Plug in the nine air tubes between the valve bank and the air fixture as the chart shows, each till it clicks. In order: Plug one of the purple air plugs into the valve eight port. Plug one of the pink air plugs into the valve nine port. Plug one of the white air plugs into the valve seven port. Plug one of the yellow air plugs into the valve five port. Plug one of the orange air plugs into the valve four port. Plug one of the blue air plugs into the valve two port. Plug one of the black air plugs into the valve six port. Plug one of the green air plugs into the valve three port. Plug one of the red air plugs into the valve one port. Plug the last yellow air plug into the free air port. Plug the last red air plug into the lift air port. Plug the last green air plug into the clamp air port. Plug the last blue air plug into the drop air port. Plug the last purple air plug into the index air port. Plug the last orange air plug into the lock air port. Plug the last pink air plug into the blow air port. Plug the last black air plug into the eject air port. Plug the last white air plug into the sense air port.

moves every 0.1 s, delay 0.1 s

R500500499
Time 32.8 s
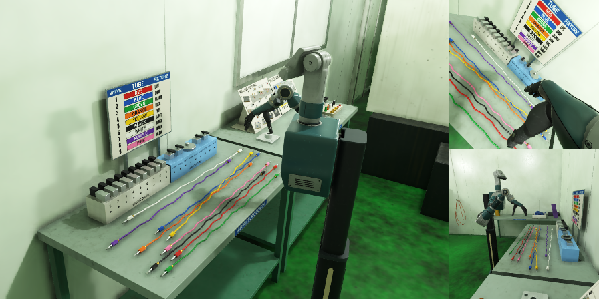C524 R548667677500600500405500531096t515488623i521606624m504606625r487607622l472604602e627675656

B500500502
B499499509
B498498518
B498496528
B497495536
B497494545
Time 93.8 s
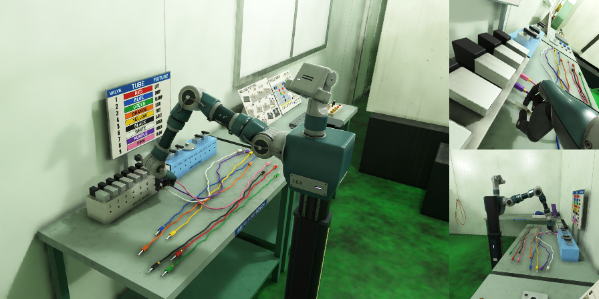C524 R441733647488599510549498587002t518534607i518558609m506544563r490543556l478542551e478615625

hold
hold
hold
R501500499t500516491i504482486
hold
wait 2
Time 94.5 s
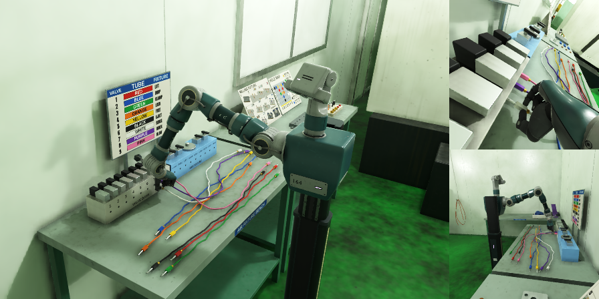C524 R441733647488599510549498587002t518534607i519558609m506544563r490543555l478542551e478615625

R497499502
R492499504
R490499505
R489499506
R488499506
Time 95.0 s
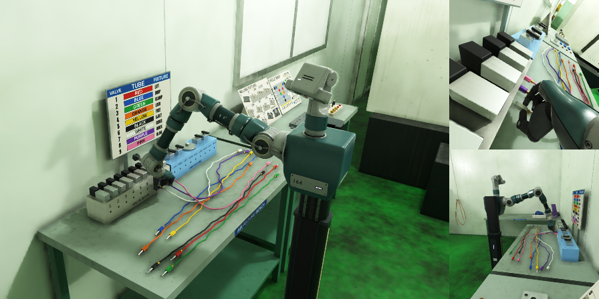C524 R439733648488599510549498587002t518534606i518558609m506544563r490543555l478542551e477616625

R488499506
R488499506
R489499505
hold
hold
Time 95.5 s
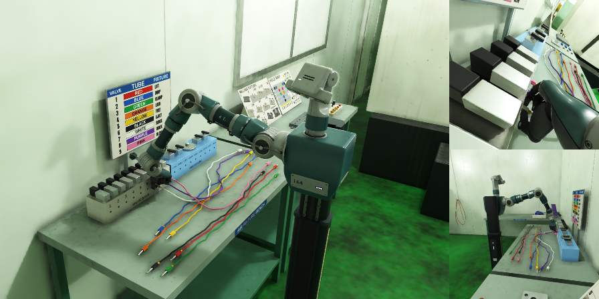C524 R435733651488599510549497587002t515534606i518558608m506544563r490543555l478542551e477619626

R497499500
R500499499
R502499497t504515492
R503499496
hold
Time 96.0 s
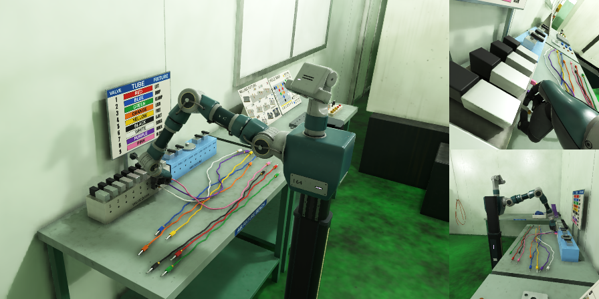C524 R436733651488599510549498587002t516534606i519558608m506544563r490543555l478542551e477618626

R503499497
hold
hold
Rt502512494i502486490
R501499498t501504498i501495497
R501499498t499499500i499500500
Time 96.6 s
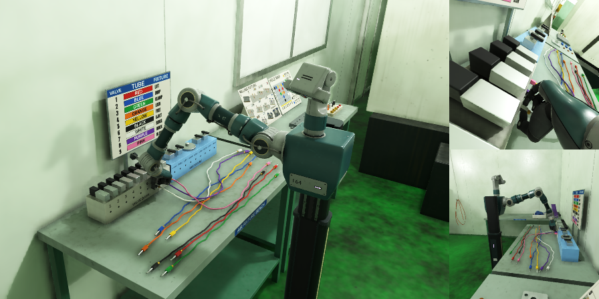C524 R436733650488599510549498587002t517534607i519558608m506544563r490543555l478542551e477617626

R501498497t499498500i499501500
R506494495t499497500i499502500
R511488493500498500500t500497500i500502499
R518481490500492500500t500494501i499506499m500500502r500499501l500499501
R523478487501486500500t500496500m500499506r500499502
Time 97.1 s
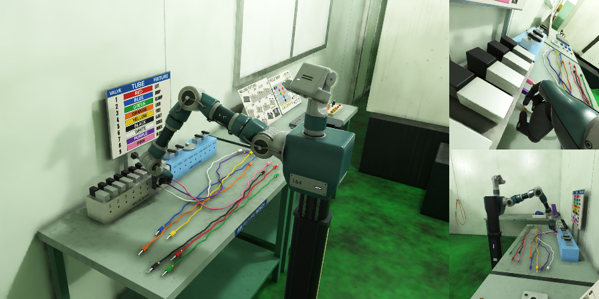C524 R438731648488599509548498588006t517531606i519560609m506544563r490543555l478542551e478614625

R526480480501480499500i499504500m500498507r500500505l501498505
R525486471500476498500t501500500m500499507r500499504l501499504
R521495463500475498500t501500500m500500505r500499507l501499506
R517502457500475499500e500498496
R515505455501474499500m500501502r500499504l501499503
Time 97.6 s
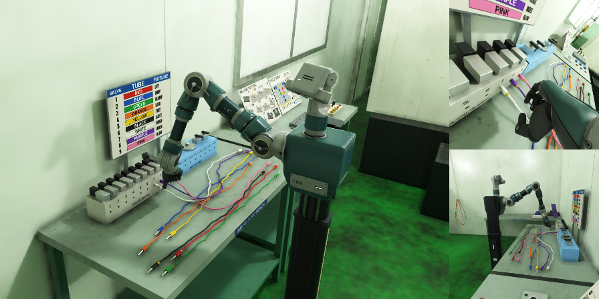C524 R449723636487599504514497599012t517528607i518566608m506543572r490541562l479540556e483600620

R515506454500474498500r500500502l500500502
R515506455500474498500r500500501l500500501
R516506455500474499500
R516505454500474499500
R515506454500475499500
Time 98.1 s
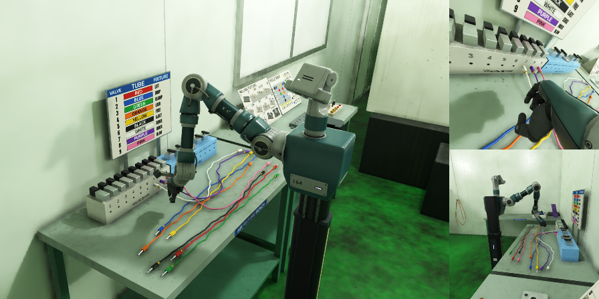C524 R456726611489599499467498594012t517528607i518566608m506544574r490540566l479539560e480603619

R514508456500475499500
R514510458500475498500
R513513463500477499500
R511514470500480499500
R508513478500486499500
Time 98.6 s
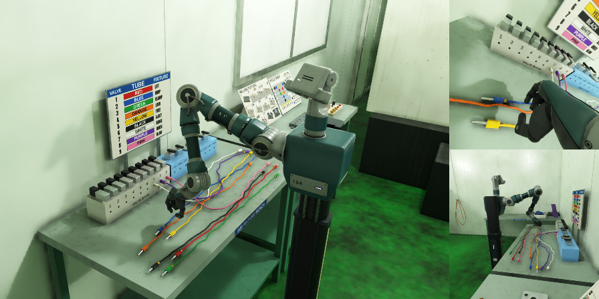C524 R462730589493600494429499570012t517528607i518566608m506544574r490540566l479539560e475615619

R506509485500490500500
R504504492
hold
R501500500
hold
